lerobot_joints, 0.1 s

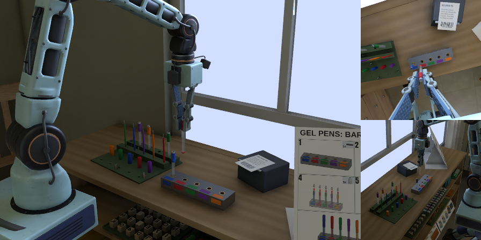R joints 18 11 -1 106 0 63 -14, 437 -133 220, 0 0 -100, -7 -100 0, 12. Torso joints 283. Camera -509 -759 644, 78 52 -34, 56 -83 -1
{"j1.pos": 17.6, "j2.pos": 10.7, "j3.pos": -0.6, "j4.pos": 105.9, "j5.pos": 0.3, "j6.pos": 63.5, "j7.pos": -14.4, "grip.pos": 9, "t1.pos": 283.3}

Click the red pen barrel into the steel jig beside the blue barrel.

{"j1.pos": 17.8, "j2.pos": 12.9, "j3.pos": -0.8, "j4.pos": 109.3, "j5.pos": 0.0, "j6.pos": 57.8, "j7.pos": -14.8, "grip.pos": 0, "t1.pos": 283.3}
